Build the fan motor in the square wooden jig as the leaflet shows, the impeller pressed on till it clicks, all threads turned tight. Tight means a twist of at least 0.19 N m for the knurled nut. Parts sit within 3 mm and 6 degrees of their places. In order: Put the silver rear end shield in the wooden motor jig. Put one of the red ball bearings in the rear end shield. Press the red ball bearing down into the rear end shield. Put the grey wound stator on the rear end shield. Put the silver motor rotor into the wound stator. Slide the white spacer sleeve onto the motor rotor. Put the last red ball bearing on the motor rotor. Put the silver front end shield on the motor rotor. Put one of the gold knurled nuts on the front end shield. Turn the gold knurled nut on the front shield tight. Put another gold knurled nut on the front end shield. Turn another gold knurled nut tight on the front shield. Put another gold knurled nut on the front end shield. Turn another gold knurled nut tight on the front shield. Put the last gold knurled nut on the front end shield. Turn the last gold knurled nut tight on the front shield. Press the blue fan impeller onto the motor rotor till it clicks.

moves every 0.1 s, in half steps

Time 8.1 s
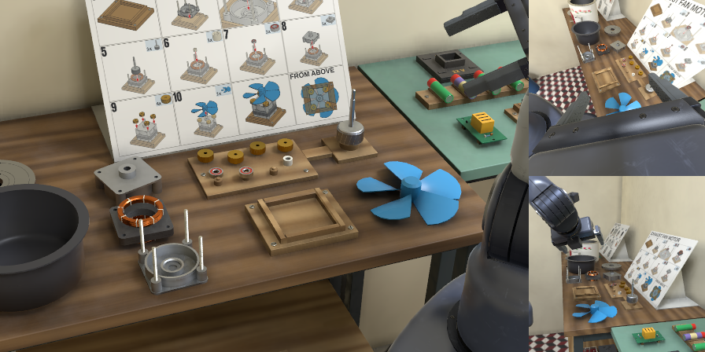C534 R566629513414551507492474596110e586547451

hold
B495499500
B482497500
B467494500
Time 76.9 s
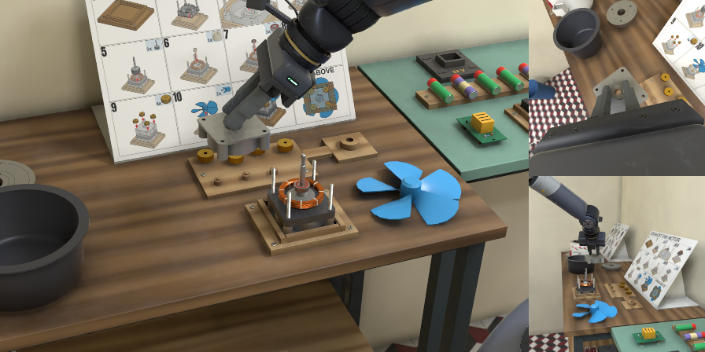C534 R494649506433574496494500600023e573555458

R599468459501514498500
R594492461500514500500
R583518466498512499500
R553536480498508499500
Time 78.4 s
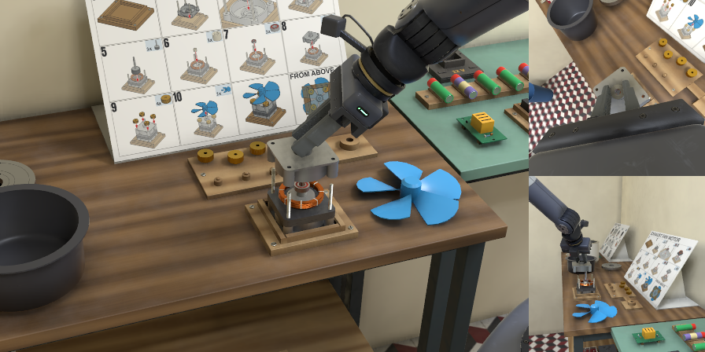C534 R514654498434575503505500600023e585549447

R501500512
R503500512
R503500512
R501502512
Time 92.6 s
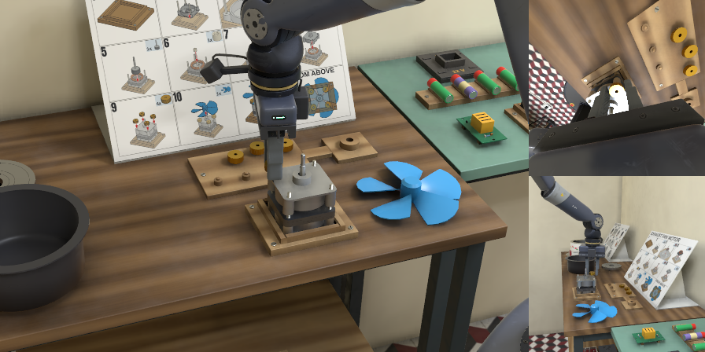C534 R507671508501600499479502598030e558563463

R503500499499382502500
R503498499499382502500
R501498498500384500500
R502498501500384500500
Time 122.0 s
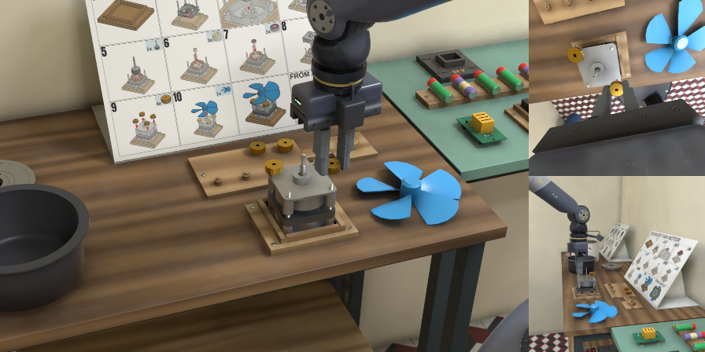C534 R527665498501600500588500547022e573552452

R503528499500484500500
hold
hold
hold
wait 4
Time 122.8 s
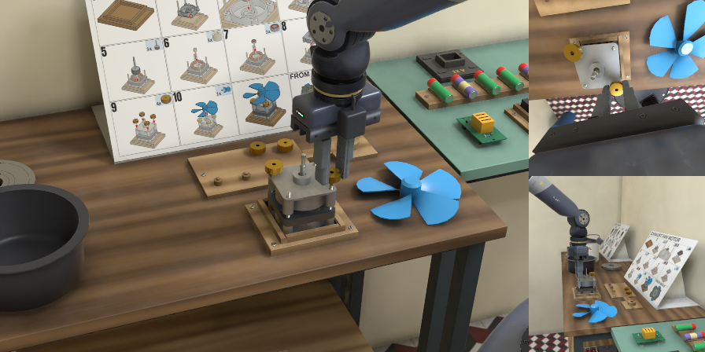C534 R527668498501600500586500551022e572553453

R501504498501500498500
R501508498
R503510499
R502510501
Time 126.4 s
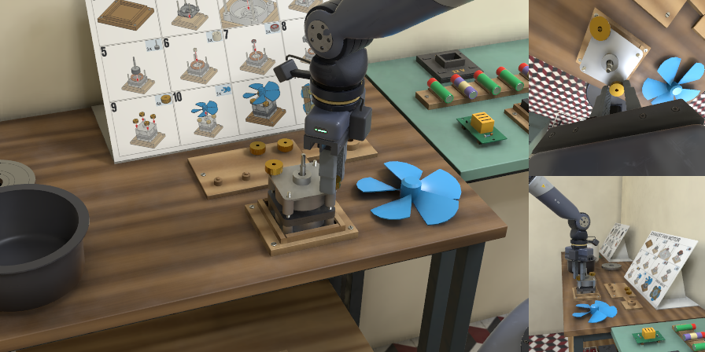C534 R527670498502600499540500592030e570554455

R500502500500432500500
R500500500500392500500
R500498500500382500500
R500498500500380500500
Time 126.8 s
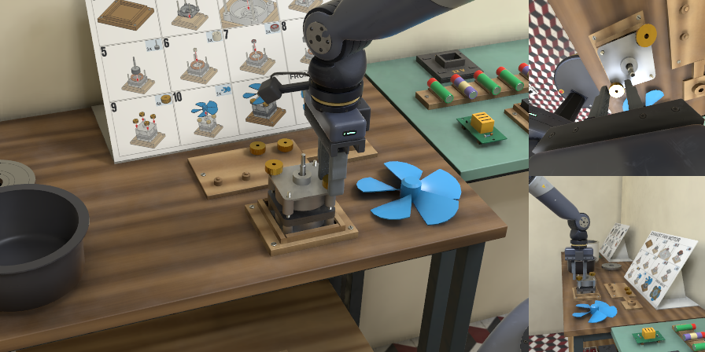C534 R527671498502600500461501592030e570554455

R503500499498382499500
R503500499498384499500
R502498501498384499500
R500498500498382499500
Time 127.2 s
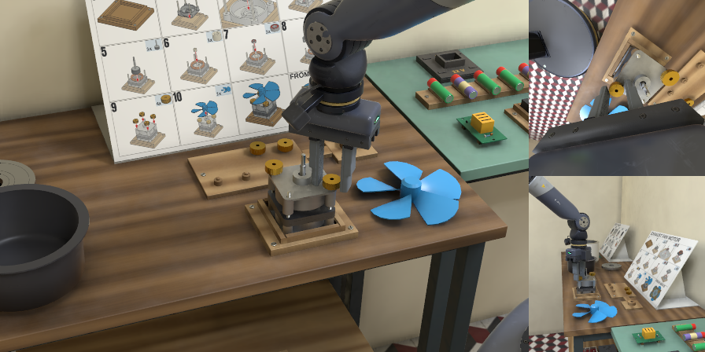C534 R527670498502600500404502529030e570554455

R500500500498382499500
R503500499498382499500
R503500499498384499500
R500498500498384499500
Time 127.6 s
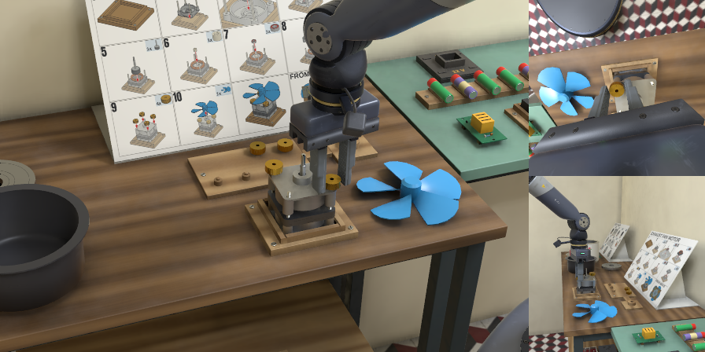C534 R527671498502600500418502443030e570554455

R500498500498384499500
R502500501498382499500
R502500501498384499500
R500500500498384499500
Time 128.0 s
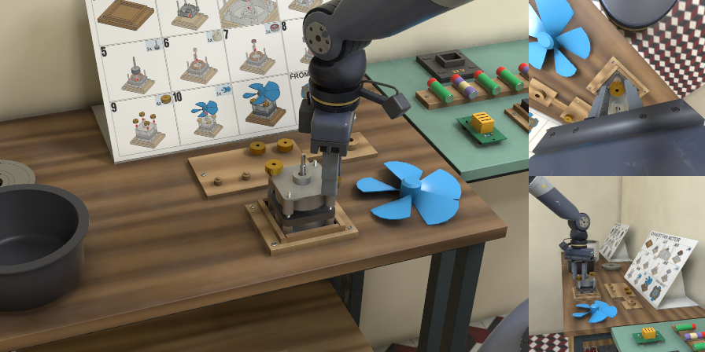C534 R527671498502600500493500400030e570554455

R501498498498384499500
R503498499498384499500
R503500499497384501500
R502500501497384501500
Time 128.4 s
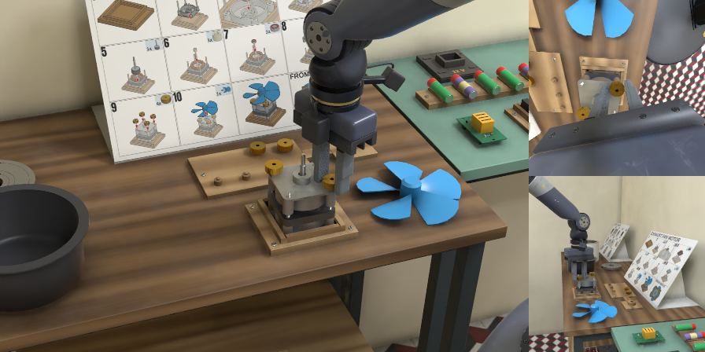C534 R527671498502600499573498431030e570554455

R502500501500384500500
R500498500500382500500
R500498500498384499500
R500500500498384499500
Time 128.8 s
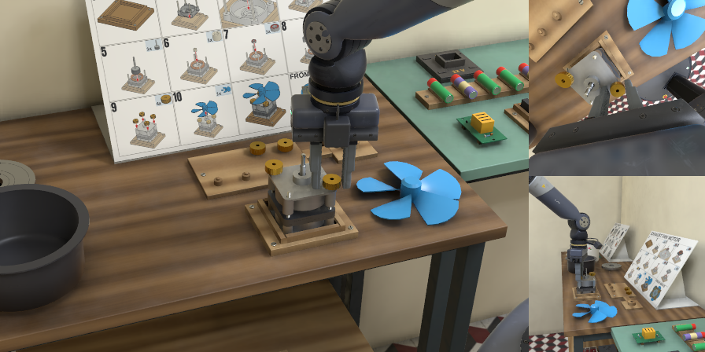C534 R527671498502600500599498513030e570554455

R503500499500392500500
R503498499500430500500
hold
R500500500
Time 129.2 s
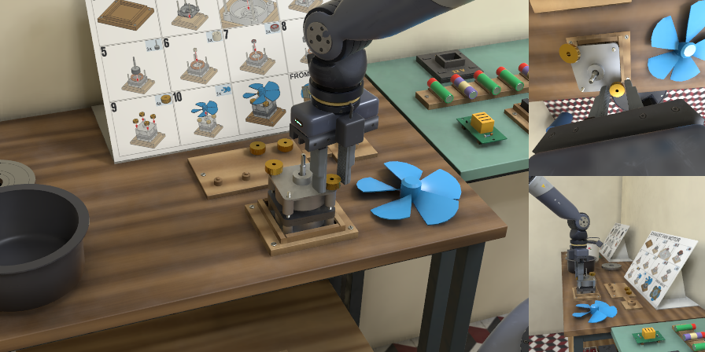C534 R527671498502600500585498552030e570554455

R500500500500500500500
hold
R503500499500508500470
R503500499500550500500
R502498501502594501500
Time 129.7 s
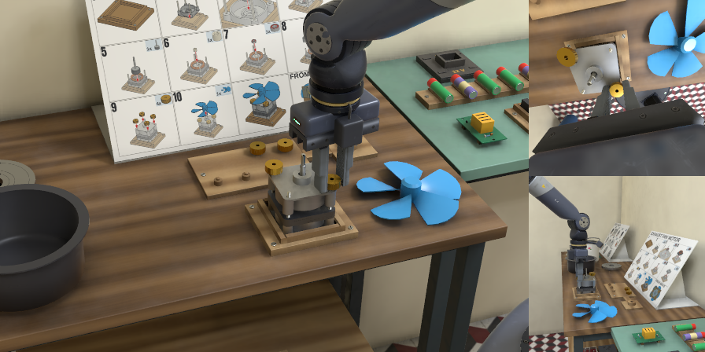C534 R527671498502600500592498539023e570554455

R500498500502614501500
R500498500502618501500
R500498500502618501500
R500498500502616501500
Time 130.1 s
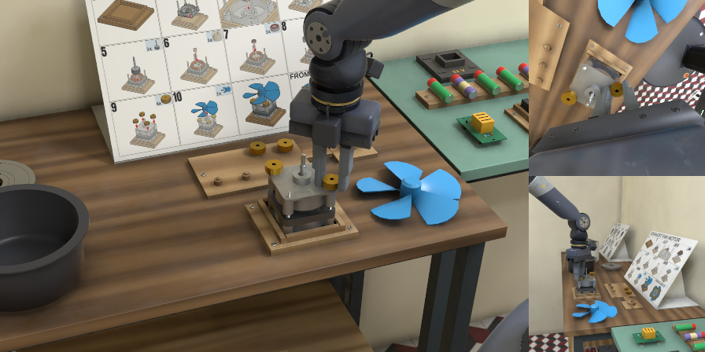C534 R527671498502600499589498454022e570554455

R500498500504618502500
R500498500504618502500
R500498500502616501500
R500498500502616501500
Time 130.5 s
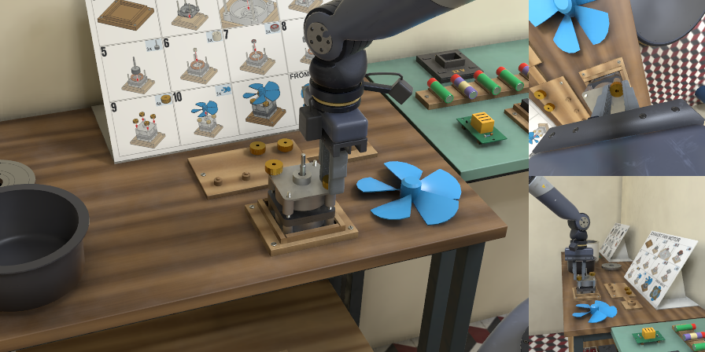C534 R527671498502600499520499402022e570554455

R500498500502616501500
R500498500502618501500
R500498500504618502500
R500498500504618500500
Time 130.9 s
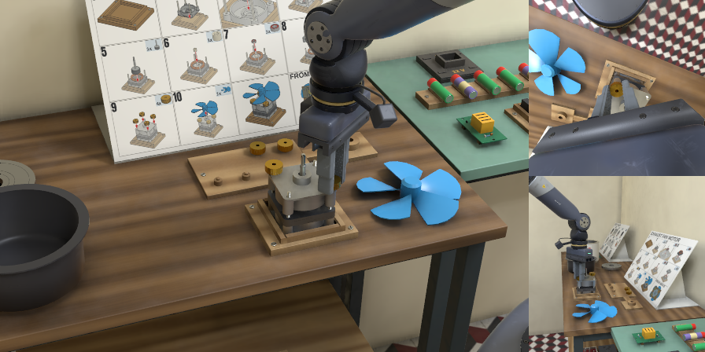C534 R527671498502600499436500423022e570554455

R500500500503616499500
R500500500502616501500
R500500500502618501500
R500498500503618499500
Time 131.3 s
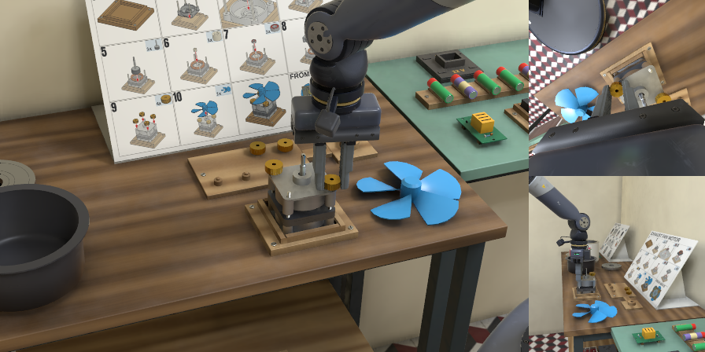C534 R527671498502600499400502501022e570554455

R500498500503616499500
R500500500503616499500
R500500500502616501500
R500498500502618501500
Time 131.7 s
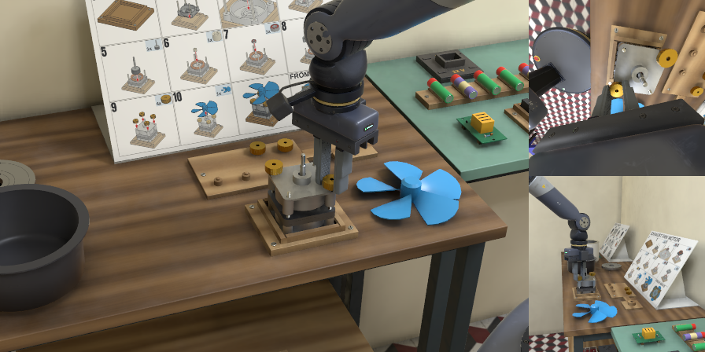C534 R527671498502600499438502578022e570554455

R500498500504618500500
R500498500504616500500
R500498500502618501500
R500500500502602501510
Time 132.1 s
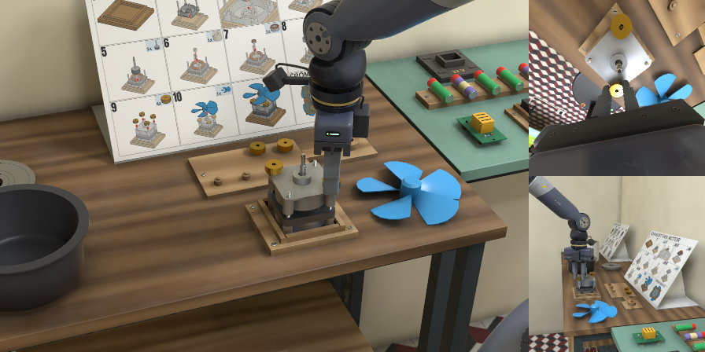C534 R527671498502600499522500598022e570554455

R500498500502518501508
R500498500500430500500
R503500499500390500500
R503500499500384500500
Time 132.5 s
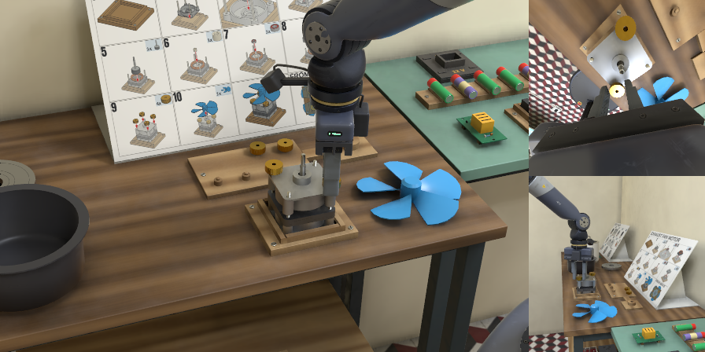C534 R527671498502600500493500600030e570554455

R502500501498382499500
R502500501498382499500
R502500501498384499500
R501498498498382499500
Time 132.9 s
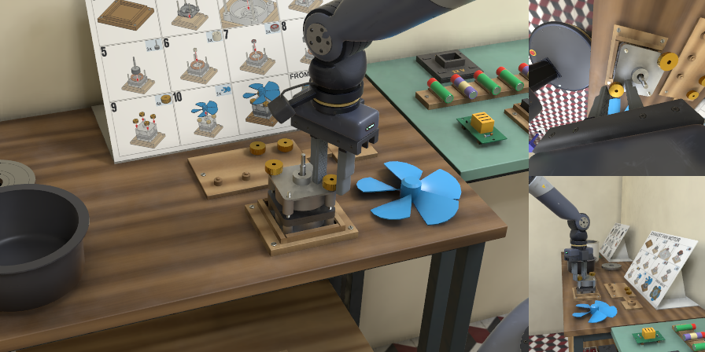C534 R527671498502600500418502557030e570554455

R501498498498384499500
R500498500498382499500
R502500501498382499500
R502500501498382499500
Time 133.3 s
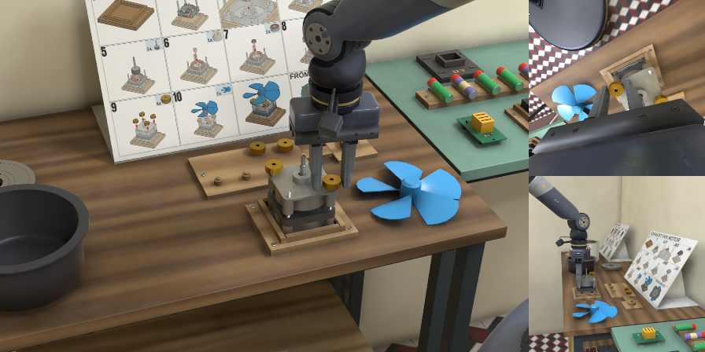C534 R527671498502600500404502473030e570554455

R503500499498382499500
R501500498498382499500
R500498500498382499500
R502498501498384499500
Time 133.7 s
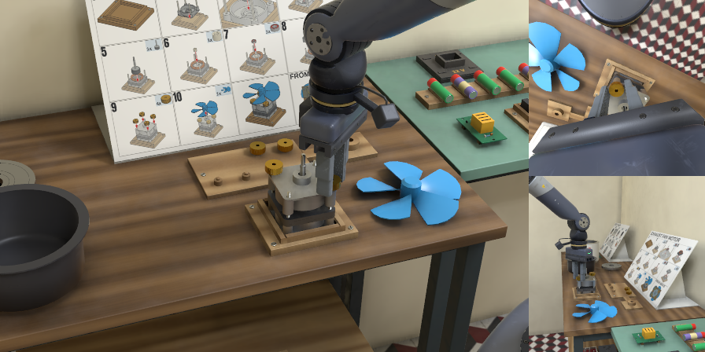C534 R527671498502600500460501408030e570554455

R502500501498382499500
R501500498498384499500
R501498498498384499500
R502498501498384499500
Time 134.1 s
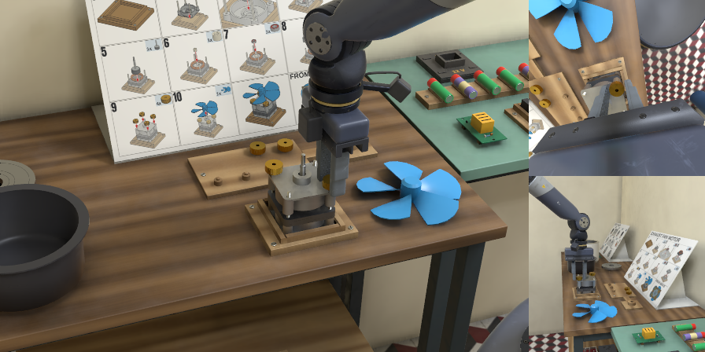C534 R527671498502600500547499412030e570554455

R502500501500382500500
R502500501500384500500
R501498498498382499500
R500498500498384499500
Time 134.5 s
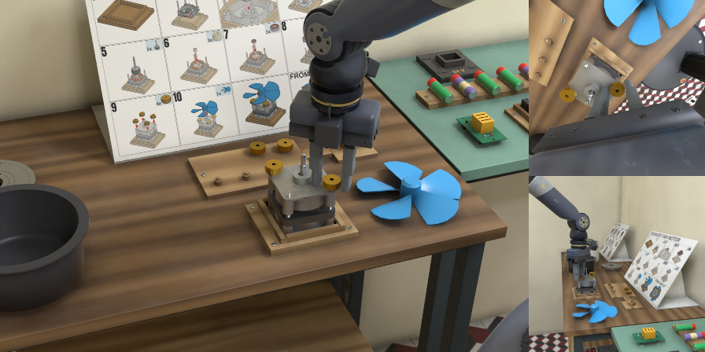C534 R527671498502600500598498482030e570554455

R500500500498384499500
R502500501498390499500
R503500499500434500500
R503498499499476502500
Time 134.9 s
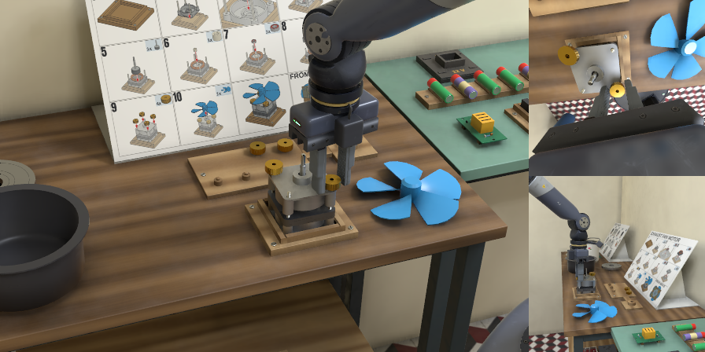C534 R527671498502600500585498552030e570554455

hold
hold
R500500500500550500470
R500500500502600501500
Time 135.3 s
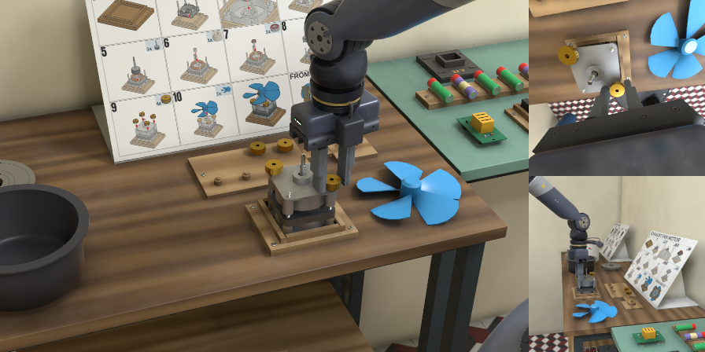C534 R527671498502600500592499540024e570554455

R502500501502616501500
R500500500502616501500
R500500500502616501500
R500500500502618501500
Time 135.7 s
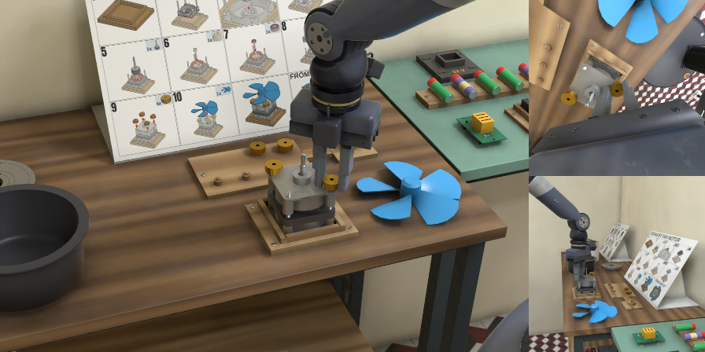C534 R527671498502600500589498454022e570554455

R500500500502616501500
R500500500502616501500
R500500500502616501500
R500500500502618501500
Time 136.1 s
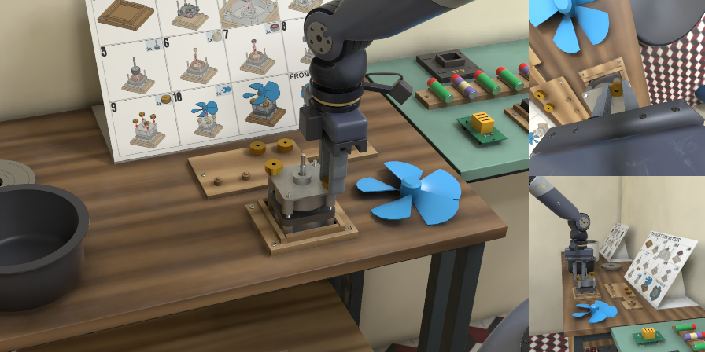C534 R527671498502600499519499402022e570554455

R500500500502616501500
R500500500504618502500
R500500500504618500500
R500500500503620499500
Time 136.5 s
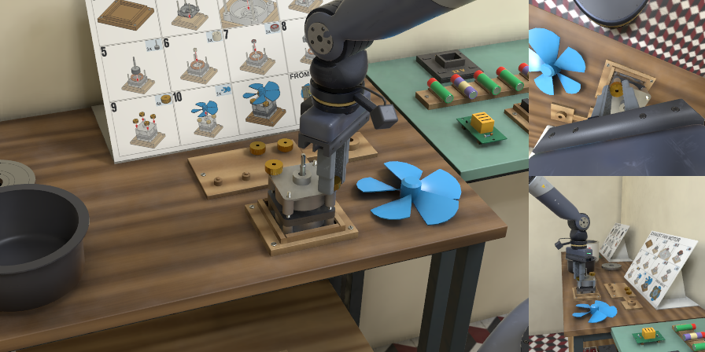C534 R527671498502600500437501422022e570554455

R500500500502620501500
R500500500502618501500
R500500500503618499500
R500500500503618499500
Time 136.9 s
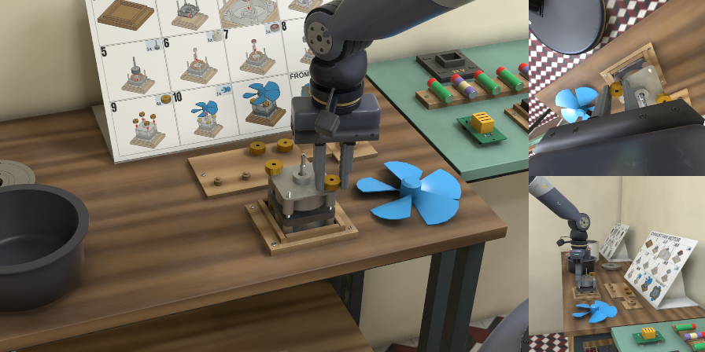C534 R527671498502600499400502502022e570554455

R500500500503616499500
R500500500502618501500
R500500500504618502500
R500500500504618502500
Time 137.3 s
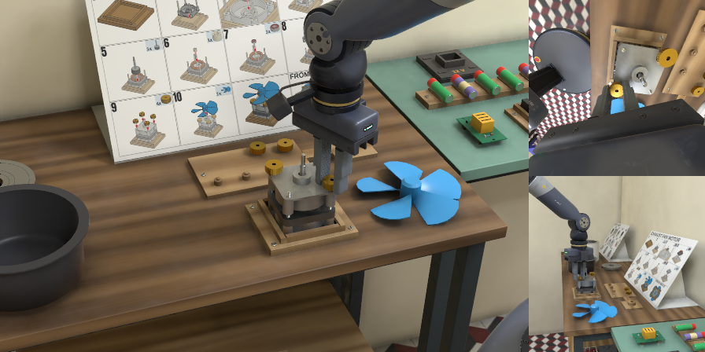C534 R527671498502600499438502579022e570554455

R500500500502618501500
R500500500502616501500
R500500500502618501500
R500500500502602501510
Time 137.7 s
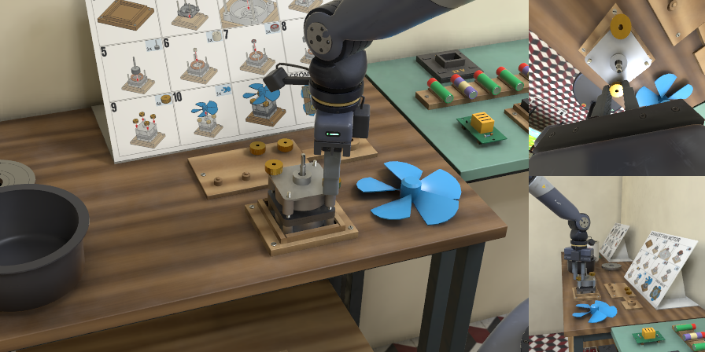C534 R527671498502600499522501598022e570554455

R500500500503520499508
R502500501503430499500
R502498501500392500500
R503498499498384499500
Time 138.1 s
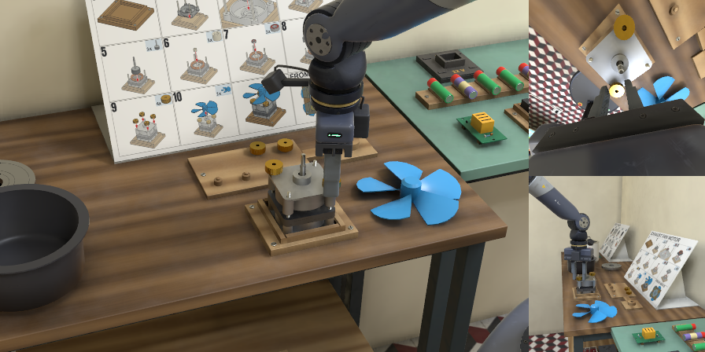C534 R527671498502600500495500600030e570554455

R501500498498382499500
R500500500498382499500
R502498501498382499500
R502498501498384499500
